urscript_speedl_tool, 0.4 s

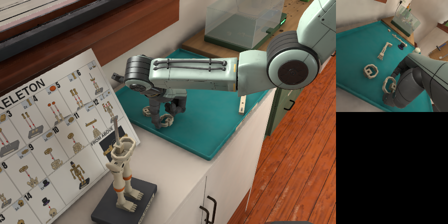R -6 667 800, 0 100 0, 62 0 78, 31, tips 19 21 148, 20 90 150, 8 52 85, -13 48 76. Camera 694, 0 63 78, 100 0 0

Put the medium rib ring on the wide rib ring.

speedl(in_tool([0.001, 0.000, -0.064, 0.00, 0.00, 0.00]), a=5)
rq_move(219)
set_thumb([0.001, 0.000, 0.001])
set_index([0.000, 0.000, 0.000])
set_middle([0.000, 0.000, -0.013])
set_ring([0.000, 0.003, -0.010])
